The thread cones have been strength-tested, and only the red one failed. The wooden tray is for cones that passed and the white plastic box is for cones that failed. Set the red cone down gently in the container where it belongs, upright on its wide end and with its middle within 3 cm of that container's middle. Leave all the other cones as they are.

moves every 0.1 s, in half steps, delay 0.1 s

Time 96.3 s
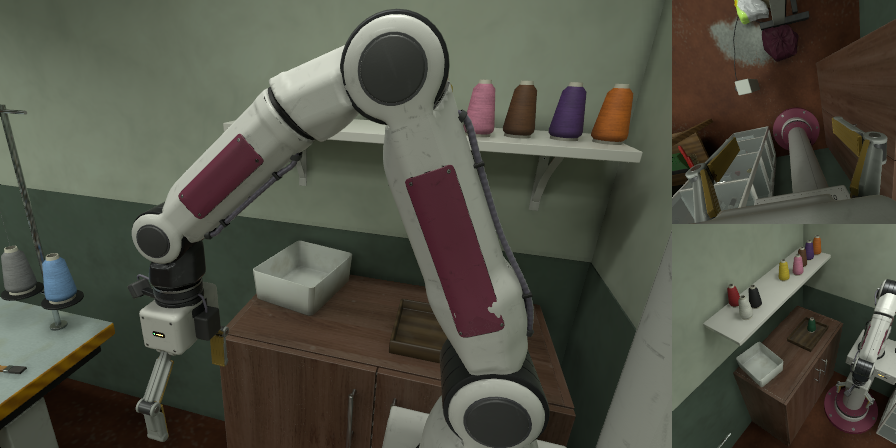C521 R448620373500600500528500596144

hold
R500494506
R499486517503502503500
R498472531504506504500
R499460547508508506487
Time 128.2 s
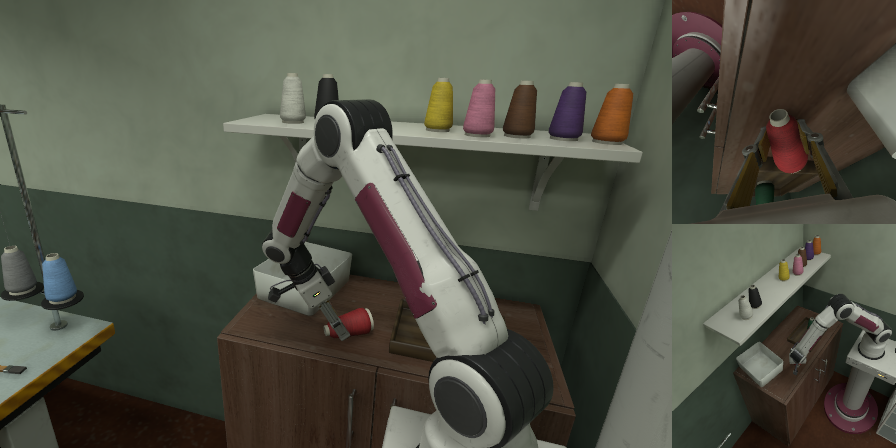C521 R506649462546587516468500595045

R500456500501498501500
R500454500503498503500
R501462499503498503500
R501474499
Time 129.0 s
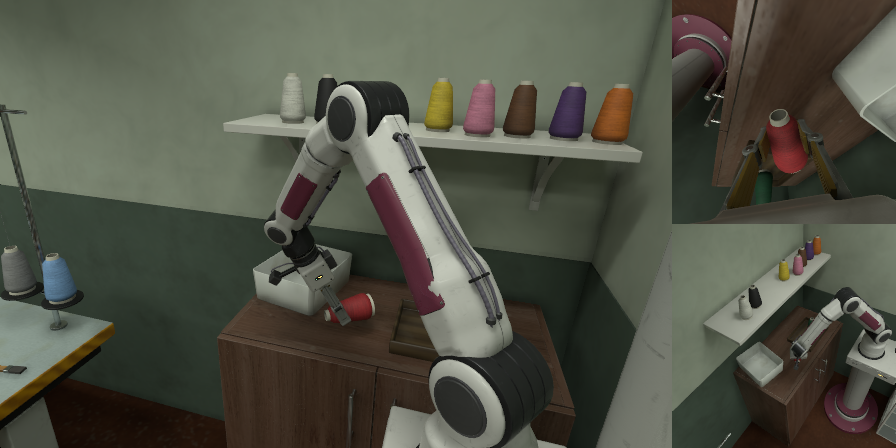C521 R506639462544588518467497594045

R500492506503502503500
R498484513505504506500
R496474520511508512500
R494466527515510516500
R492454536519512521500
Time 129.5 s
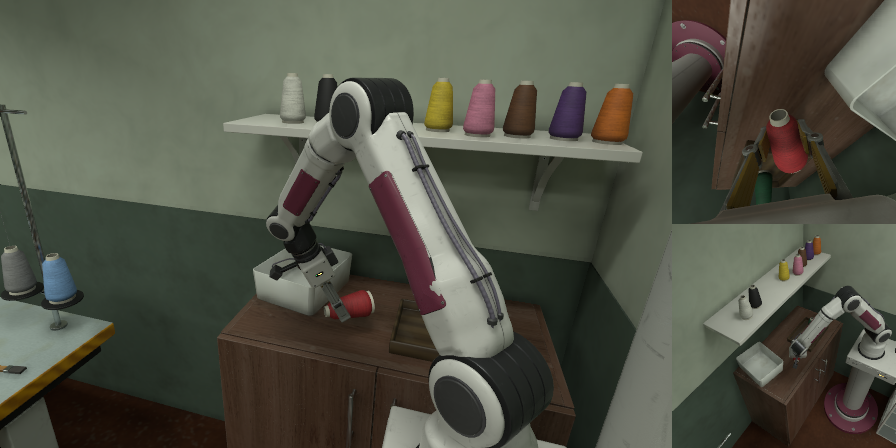C521 R506636465540589520471491595045

R490446543520514525500
R487444546522516528500
R487446549524516530500
R484448549524514530500
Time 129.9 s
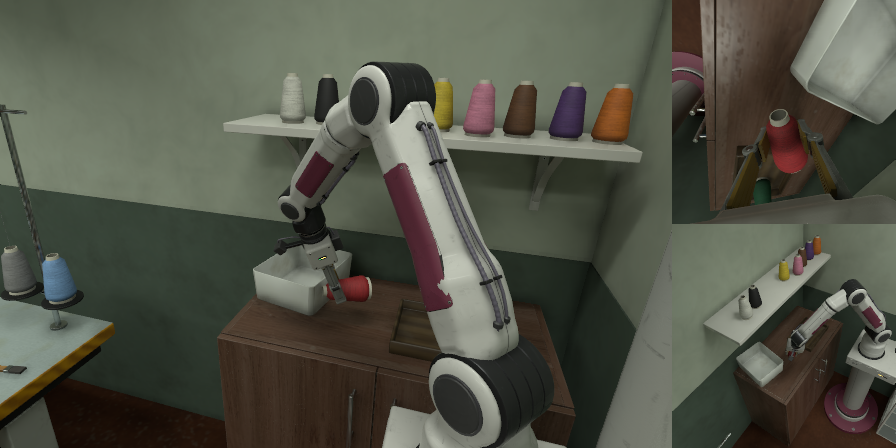C521 R504627472529592528481477595045

R482450549524514530500
R479452548522512531500
R479454548522512531500
R477456550522512531500
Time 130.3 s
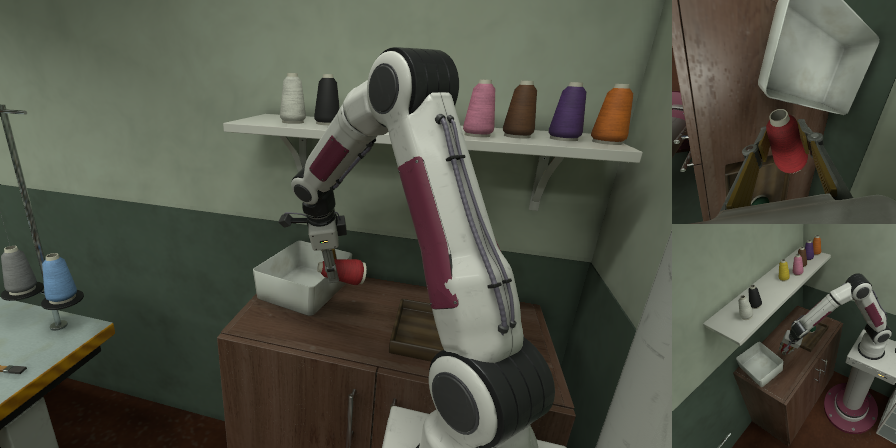C521 R501618481514590540496460592045

R476458548521512532500
R476462548519512534500
R476466548519512534500
R476470545518512535500
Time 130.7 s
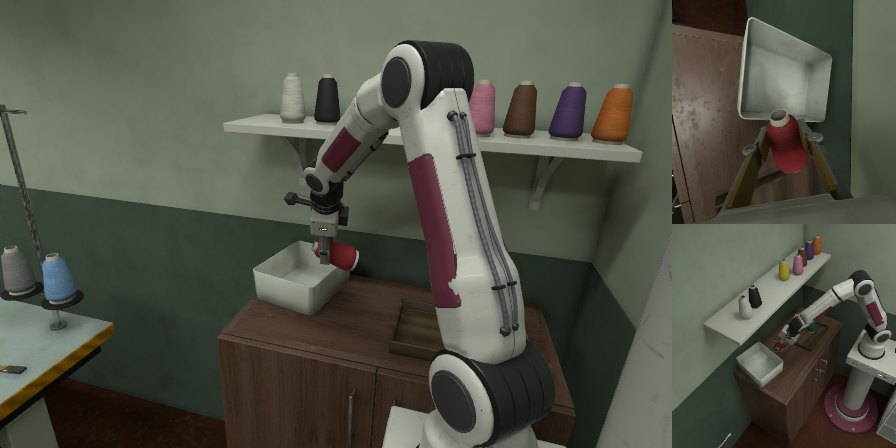C521 R496609492497585553516448584045

R476474543515512535500
R476480540513512536500
R478486538513514536500
R478490536511514536500
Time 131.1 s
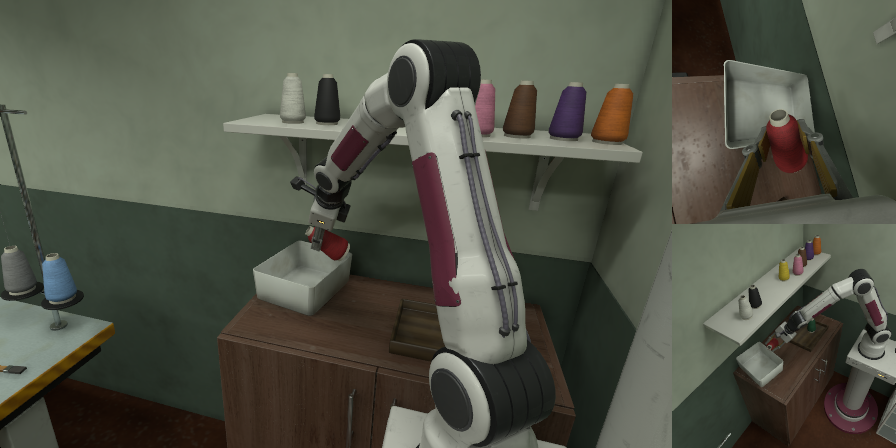C521 R492605500484577562535445576045

R480492534508514536500
R481496533505512539500
R481502530505512539500
R484504527504512537500
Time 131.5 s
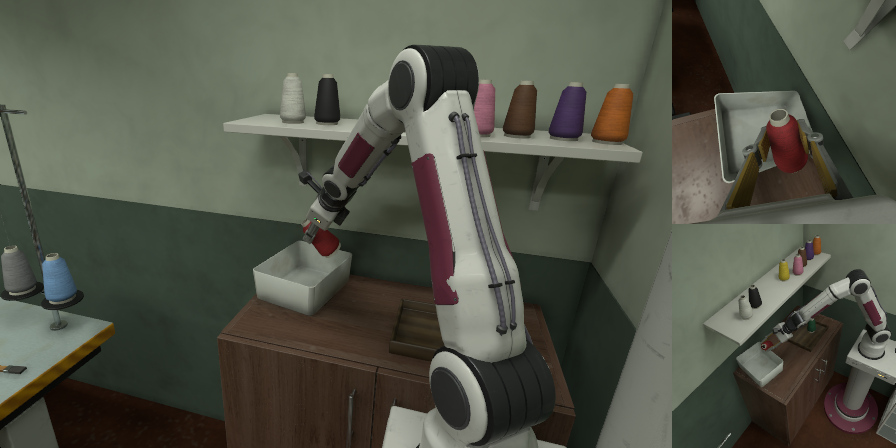C521 R488604506474569568552451570045

R486504526501512534500
R486504523500512533500
R486504520498510534500
R488506519498510534500
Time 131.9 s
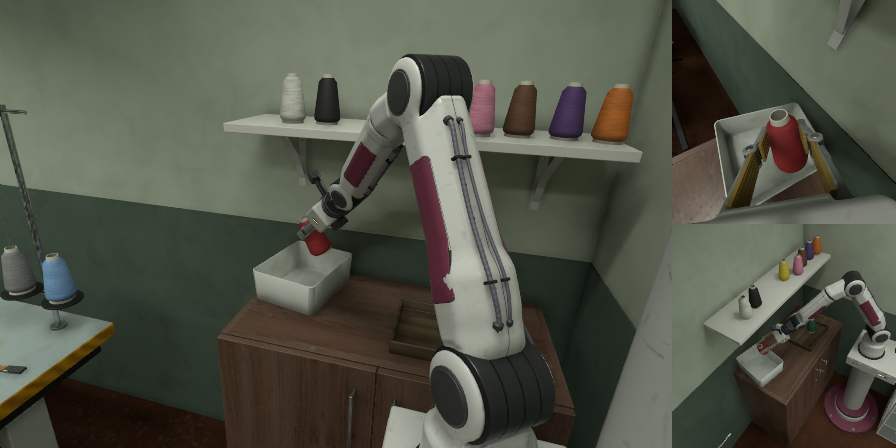C521 R485604511464560571567464565045

R488506519498510534500
R486506518498510534500
R489506518498508534500
R491504516497506530500
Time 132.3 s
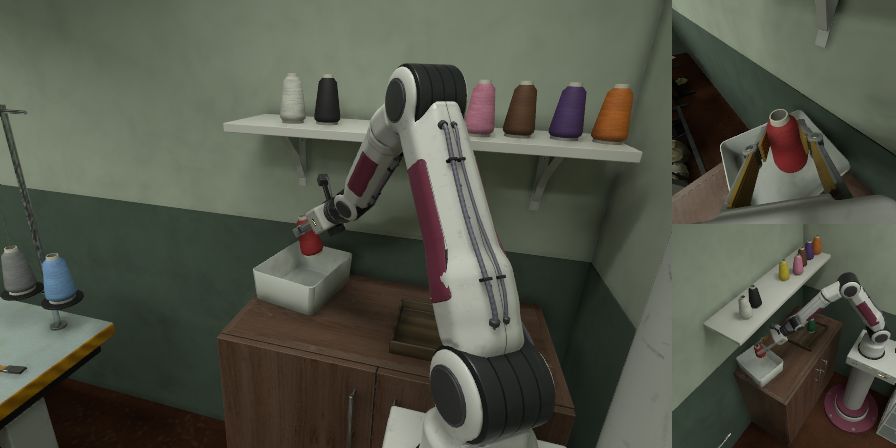C521 R483606515455551573579484559045

R492504512499506525500
R492502509499506520500
R495504507498504515500
R497500505498502510500
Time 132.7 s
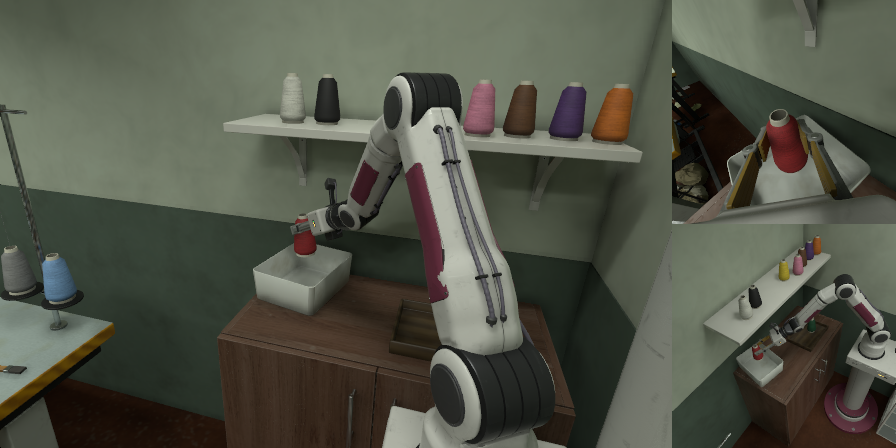C521 R481607517450544575583497556045

R499500501500500506500
R499500501500500503500
hold
hold
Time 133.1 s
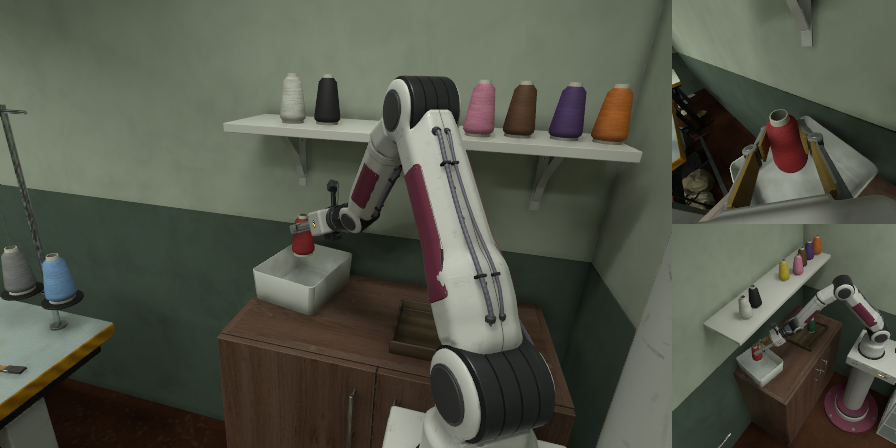C521 R481607518449543575583501556045

hold
R501514499501500501500
R501532499
R501558499
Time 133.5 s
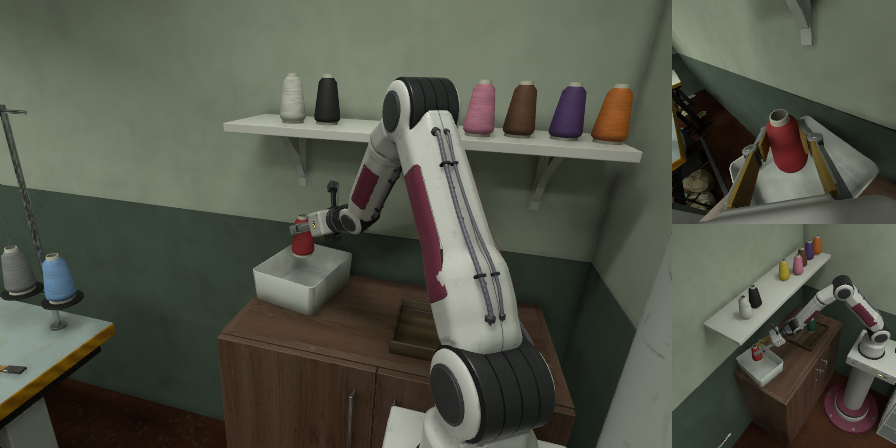C521 R481609518449542575583501556045

R500572500504500502500
R500584500
R500582500
R501572499
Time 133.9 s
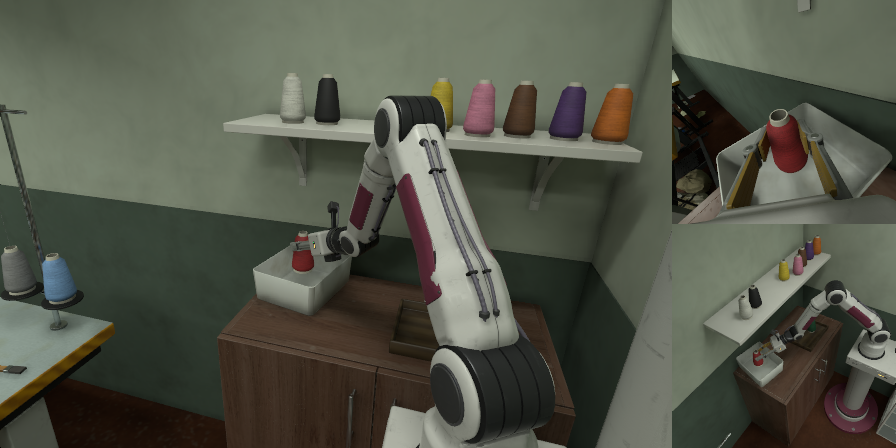C521 R481624518448541575583501556045

R501558499
R499542499
R499530499
R500518500
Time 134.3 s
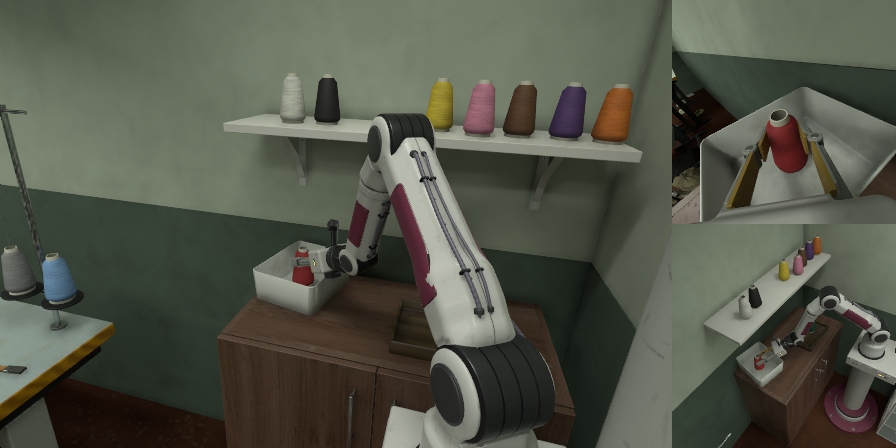C521 R481633518448541575583501556045

R500512500
R500506500
R500502500
hold
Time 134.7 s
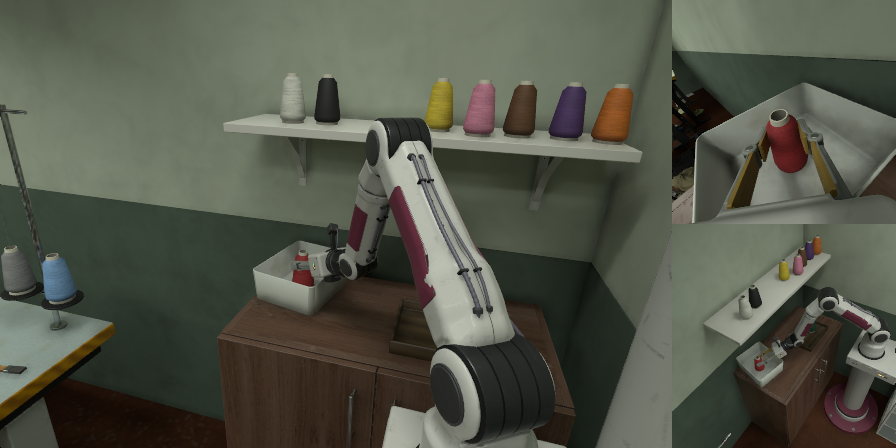C521 R481635518449541575583501556045

R500500500
hold
hold
R500500500501500501536
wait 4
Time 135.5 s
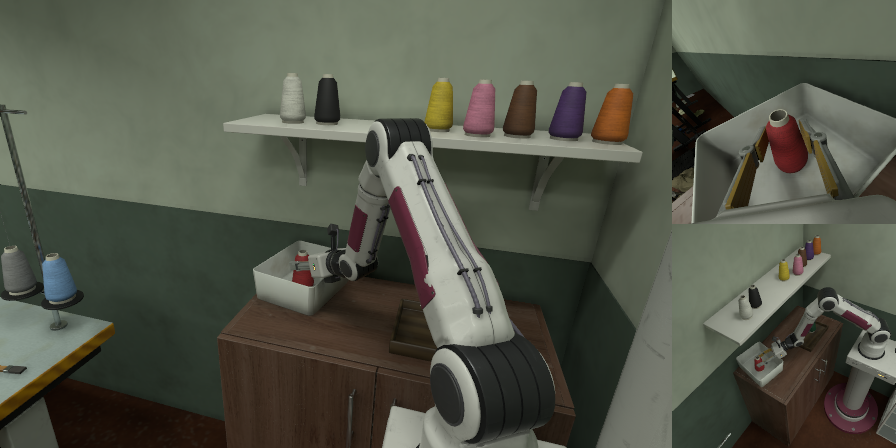C521 R481635518448540576583501556077

hold
R501492499
R502478496
R506452492
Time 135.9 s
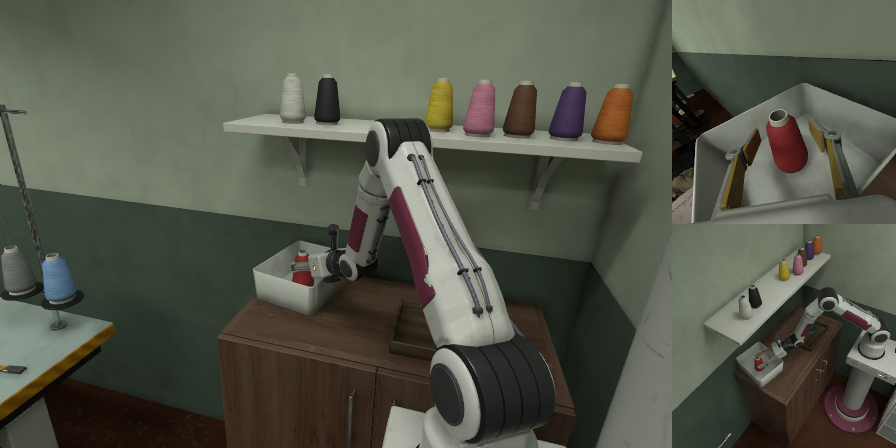C521 R481635518448540576583501556082

R511430485
R515410478
R519400473
R519404473
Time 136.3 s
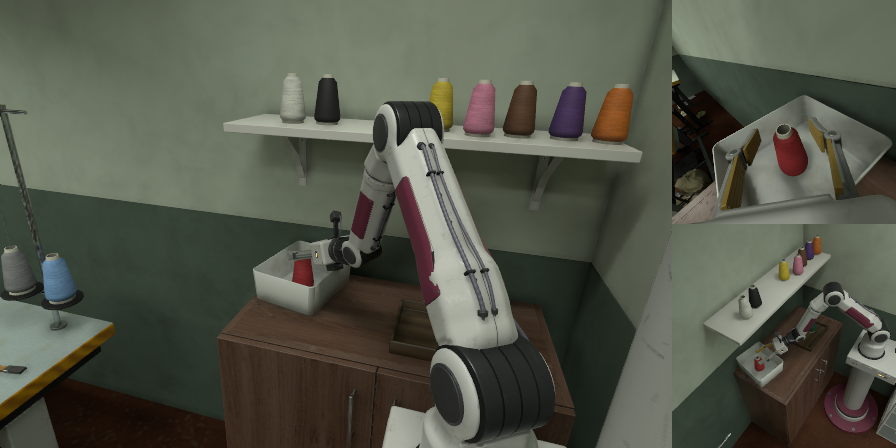C521 R483620514448540576583501556082

R518420476
R512442481
R509460486
R505476493
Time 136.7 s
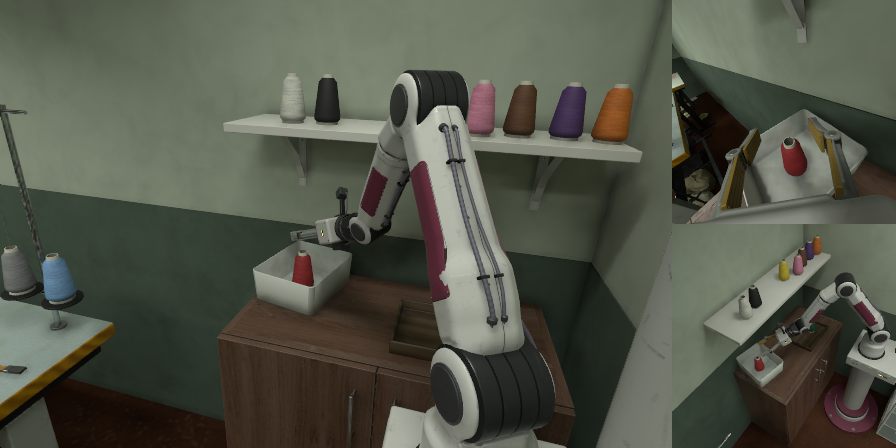C521 R486607510448540576583501556081

hold
hold
hold
hold
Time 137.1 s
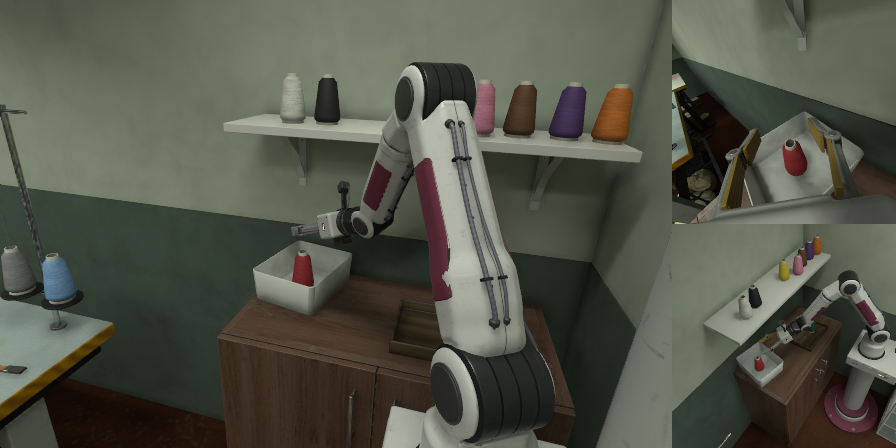C521 R487604509448540576583501556081

hold
hold
hold
hold
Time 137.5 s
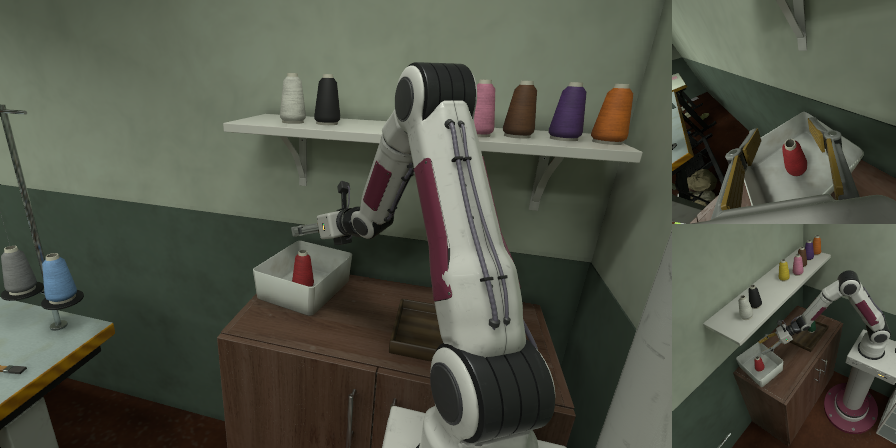C521 R487604509448540576583501556082

hold
hold
